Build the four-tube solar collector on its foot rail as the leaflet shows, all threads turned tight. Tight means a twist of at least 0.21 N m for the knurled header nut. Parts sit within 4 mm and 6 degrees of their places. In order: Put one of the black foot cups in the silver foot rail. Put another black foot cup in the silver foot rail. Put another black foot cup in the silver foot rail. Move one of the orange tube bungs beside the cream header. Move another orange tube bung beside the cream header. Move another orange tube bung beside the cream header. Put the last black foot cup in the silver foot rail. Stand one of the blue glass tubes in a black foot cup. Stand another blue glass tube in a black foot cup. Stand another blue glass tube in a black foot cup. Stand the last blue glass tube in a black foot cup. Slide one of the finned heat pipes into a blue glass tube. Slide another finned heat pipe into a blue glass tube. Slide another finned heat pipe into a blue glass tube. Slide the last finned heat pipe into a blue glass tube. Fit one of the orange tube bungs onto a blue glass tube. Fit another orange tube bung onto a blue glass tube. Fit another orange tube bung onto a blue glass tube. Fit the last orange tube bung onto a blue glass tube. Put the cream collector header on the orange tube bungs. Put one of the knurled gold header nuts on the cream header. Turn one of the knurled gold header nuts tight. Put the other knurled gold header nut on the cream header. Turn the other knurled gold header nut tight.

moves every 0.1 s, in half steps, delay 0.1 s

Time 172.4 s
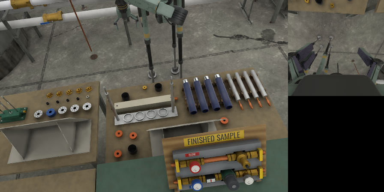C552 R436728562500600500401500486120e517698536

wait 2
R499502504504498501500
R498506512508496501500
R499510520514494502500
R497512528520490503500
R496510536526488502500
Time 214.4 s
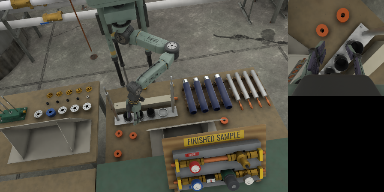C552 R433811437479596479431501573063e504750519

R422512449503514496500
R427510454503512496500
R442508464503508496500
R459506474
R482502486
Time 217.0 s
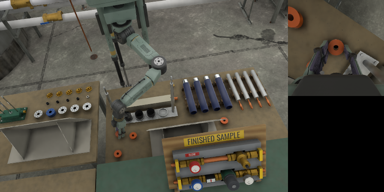C552 R411826423480597485442500581045e484757498

hold
R502466502500502500500
R505434507500506500500
R514426520500514500500
R520438531502522500500e528464520
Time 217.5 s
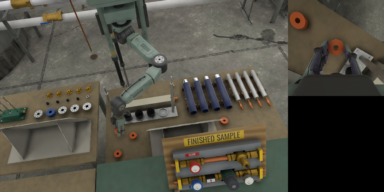C552 R412817424480597486444501583045e485754499

R525456542502530498500e529476524
R530466546502536498500e531486528
R532472551500538498500e536488535
R532474551500538498500e534490535
R529476554502538498500e534492537
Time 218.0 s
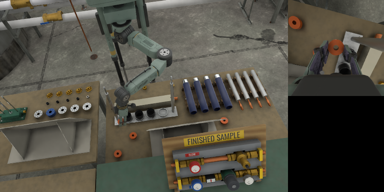C552 R419807436478597492471501596045e493748506

R527478556502538500500e530492536
R525486558502538500500
R521490559502538500500
R518496563500540500500
R514500564500538500500
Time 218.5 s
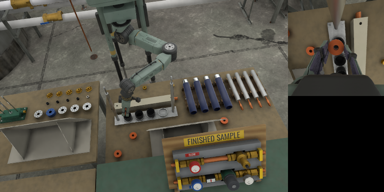C552 R425802451477597500505501600045e501747515

R513506568500538500500e520502533
R511508568502538500500e520502533
R511512570502538500500e520506535
R511514572500538500500
R511518574500538500500
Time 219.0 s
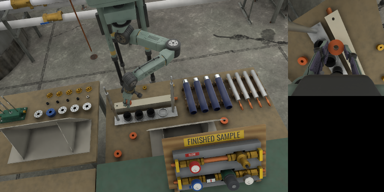C552 R428804469478597508539502592045e507749525

R510522576502538500500
R510524576504538499500e517508537
R512526578502538498500e515506538
R512526576502536498500e515510540
R511526572502534500500e511510538
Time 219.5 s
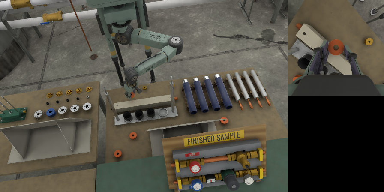C552 R431810489482597515568501573045e512752536

R508530560502530500500
R507530541502522500500
R505532523502512500500
R501534510
R500522502
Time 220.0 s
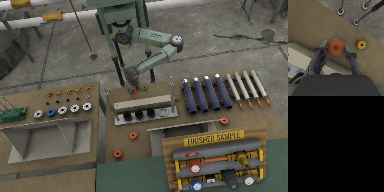C552 R433818501486597520581500558045e514755543

R500508498
hold
hold
R500500500
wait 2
R500504500
R498510502
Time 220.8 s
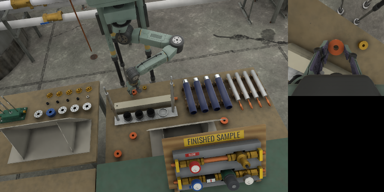C552 R433820501486597520581500558045e514757543

R498512502
R500512500
R500512500
R500512500
R500512500
